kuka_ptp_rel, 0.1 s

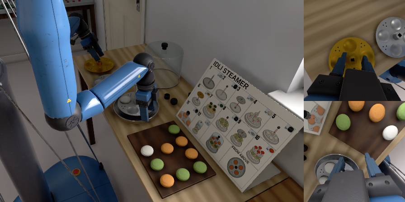R joints -19 -9 113 -6 -101 66, 378 -138 88, 8 -8 -99, -75 -66 -1, 60. L joints 55 -3 97 30 -96 -92, 359 421 63, 39 -32 -87, -64 -77 0, 46. Torso joints 731. Base. Camera 16 -785 744, 39 68 -63, 88 -47 5

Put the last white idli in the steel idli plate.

R: PTP_REL {A1 2.74, A2 -3.16, A3 1.86, A4 -0.88, A5 2.49, A6 -3.93}
L: PTP_REL {A1 0.00, A2 -0.05, A3 0.08, A4 0.00, A5 -0.01, A6 0.01}
